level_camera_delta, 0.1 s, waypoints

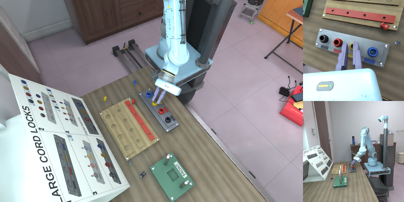R 40 649 419, -41 62 -67, -84 1 54, 13. Base. Camera 695, 3 85 53, 100 -4 0

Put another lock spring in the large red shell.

R498489503500500500499 B500500500
